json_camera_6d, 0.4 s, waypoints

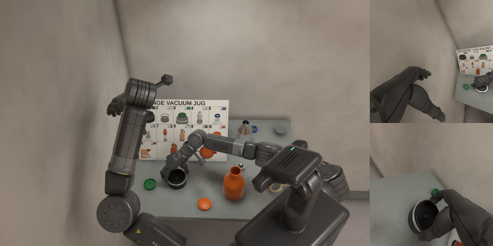R -41 236 1633, 0 69 73, -94 25 -24, 86, tips 14 -6 124, 24 95 125, 6 95 125, -10 42 56, -22 42 51. L -161 -8 1110, 4 67 74, 65 55 -53, 96, tips 15 12 123, 21 -106 124, 4 -106 125, -13 -107 122, -28 -104 102. Base. Camera 1418, -4 -67 -74
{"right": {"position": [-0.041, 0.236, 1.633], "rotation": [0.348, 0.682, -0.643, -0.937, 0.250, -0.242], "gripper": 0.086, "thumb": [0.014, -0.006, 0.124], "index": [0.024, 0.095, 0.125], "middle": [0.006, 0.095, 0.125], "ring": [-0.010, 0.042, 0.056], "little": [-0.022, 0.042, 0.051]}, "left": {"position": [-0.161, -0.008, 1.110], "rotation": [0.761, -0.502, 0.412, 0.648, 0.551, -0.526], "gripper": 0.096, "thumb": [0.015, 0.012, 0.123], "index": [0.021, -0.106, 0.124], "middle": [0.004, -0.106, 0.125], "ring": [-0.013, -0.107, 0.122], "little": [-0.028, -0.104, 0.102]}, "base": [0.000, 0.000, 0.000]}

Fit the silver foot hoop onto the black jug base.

{"right": {"position": [-0.041, 0.240, 1.637], "rotation": [0.349, 0.682, -0.643, -0.937, 0.250, -0.242], "gripper": 0.071, "thumb": [0.015, 0.007, 0.126], "index": [0.023, 0.088, 0.126], "middle": [0.006, 0.090, 0.125], "ring": [-0.010, 0.043, 0.056], "little": [-0.021, 0.041, 0.051]}, "left": {"position": [-0.161, -0.008, 1.110], "rotation": [0.761, -0.502, 0.412, 0.648, 0.551, -0.526], "gripper": 0.096, "thumb": [0.015, 0.012, 0.123], "index": [0.021, -0.106, 0.124], "middle": [0.004, -0.106, 0.125], "ring": [-0.013, -0.107, 0.122], "little": [-0.028, -0.104, 0.102]}, "base": [0.000, 0.000, 0.000]}
